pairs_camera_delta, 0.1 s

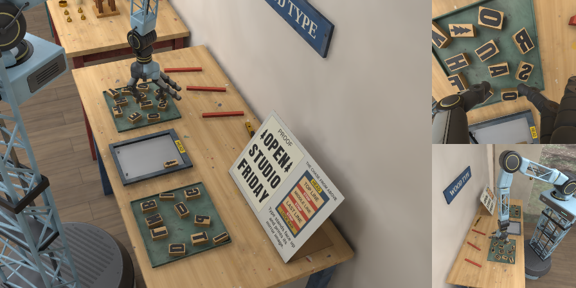R -278 -197 1870, -2 71 71, 100 -2 6, 55, tips 0 -40 176, 30 124 157, 0 38 178, -30 125 157. Base. Camera 2139, 5 -71 -71

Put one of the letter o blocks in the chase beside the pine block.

position x=-18 y=-36 z=+34 rotation rx=-0.2 ry=+2.1 rz=+2.1 grip=+1 thumb thumb_x=+0 thumb_y=+0 thumb_z=+0 index index_x=+0 index_y=-1 index_z=+0 middle middle_x=+0 middle_y=+0 middle_z=+0 ring ring_x=+0 ring_y=+0 ring_z=+0 | base forward=+0 left=+0 turn_left=+0.0
